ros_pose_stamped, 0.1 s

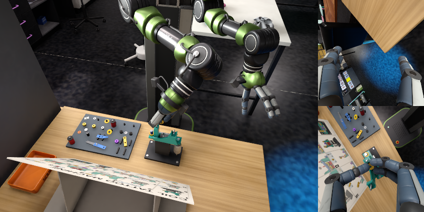R 533 88 1027, -10 -31 -95, -88 47 -6, 3, tips 0 -11 129, 12 6 129, -12 11 131. L 413 405 1008, 61 33 -72, -63 -34 -69, 126, tips 0 75 145, 12 -74 147, -12 -74 147. Base. Camera 952 165 1533, -68 -13 -72, -20 98 1
right_pose: {position: {x: 0.5332, y: 0.0878, z: 1.0269}, orientation: {x: 0.503, y: -0.849, z: 0.107, w: 0.123}}
right_gripper: {position: 0.0029}
right_thumb: {thumb_x: 0.0000, thumb_y: -0.0113, thumb_z: 0.1293}
right_index: {index_x: 0.0115, index_y: 0.0063, index_z: 0.1293}
right_middle: {middle_x: -0.0115, middle_y: 0.0110, middle_z: 0.1310}
left_pose: {position: {x: 0.4130, y: 0.4046, z: 1.0081}, orientation: {x: -0.797, y: 0.474, z: -0.190, w: 0.323}}
left_gripper: {position: 0.1261}
left_thumb: {thumb_x: 0.0000, thumb_y: 0.0752, thumb_z: 0.1454}
left_index: {index_x: 0.0115, index_y: -0.0740, index_z: 0.1466}
left_middle: {middle_x: -0.0115, middle_y: -0.0740, middle_z: 0.1465}
base: {forward: 0.0000, left: 0.0000, turn_left: 0.000}

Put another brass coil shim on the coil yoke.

right_pose: {position: {x: 0.5384, y: 0.0985, z: 1.0100}, orientation: {x: 0.495, y: -0.853, z: 0.109, w: 0.126}}
right_gripper: {position: 0.0000}
right_thumb: {thumb_x: 0.0000, thumb_y: -0.0094, thumb_z: 0.1275}
right_index: {index_x: 0.0115, index_y: 0.0072, index_z: 0.1301}
right_middle: {middle_x: -0.0115, middle_y: 0.0080, middle_z: 0.1300}
left_pose: {position: {x: 0.4129, y: 0.4041, z: 1.0082}, orientation: {x: -0.797, y: 0.474, z: -0.190, w: 0.323}}
left_index: {index_x: 0.0115, index_y: -0.0741, index_z: 0.1465}
left_middle: {middle_x: -0.0115, middle_y: -0.0741, middle_z: 0.1465}
